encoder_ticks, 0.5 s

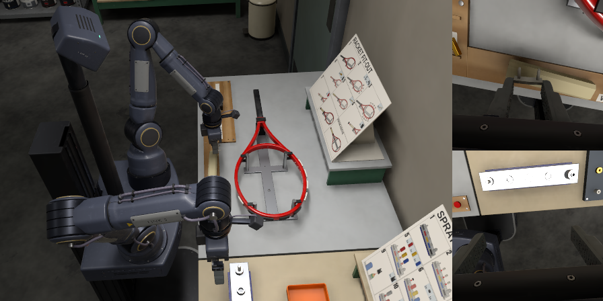R joints -46 -14 -43 88 -30 103 -3, 307 -387 345, 0 0 -100, 0 -100 0, 110. L joints 30 8 33 132 -35 47 34, 307 235 85, 0 1 -100, 11 -99 -1, 35. Torso joints 521. Base. Camera 322 -901 1231, 2 70 -72, 100 -5 -3
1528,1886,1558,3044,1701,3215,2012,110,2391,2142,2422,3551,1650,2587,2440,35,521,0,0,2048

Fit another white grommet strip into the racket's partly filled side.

1528,1886,1557,3045,1702,3214,2011,110,2099,2351,2493,3445,1581,2685,2860,25,522,0,0,2048
